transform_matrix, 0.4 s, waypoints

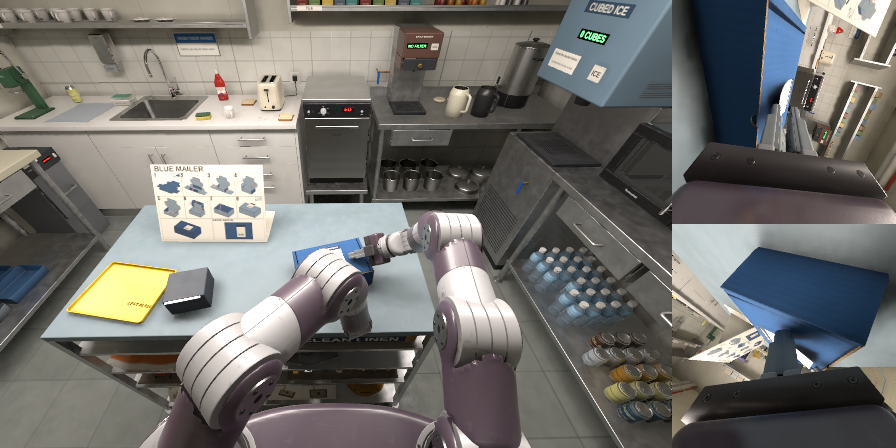R 603 -60 973, 29 71 -64, -77 -22 -60, 0. L 528 3 987, 91 23 -33, 32 8 94, 12. Base. Head 0 43. Camera 24 -1 1667, 73 0 -69, 0 -100 0
right matrix: 0.567 -0.771 0.289 0.603 -0.665 -0.221 0.714 -0.060 -0.487 -0.597 -0.638 0.973; gripper: 0.000
left matrix: -0.246 0.322 0.914 0.528 0.969 0.085 0.230 0.003 -0.003 0.943 -0.333 0.987; gripper: 0.012
base: 0.000 0.000 0.000
head: 0.000 0.758

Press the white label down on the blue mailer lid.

right matrix: 0.559 -0.780 0.281 0.600 -0.670 -0.225 0.708 -0.060 -0.489 -0.584 -0.648 0.963
left matrix: 0.049 0.484 0.874 0.530 0.999 -0.032 -0.038 0.000 0.010 0.874 -0.485 1.002
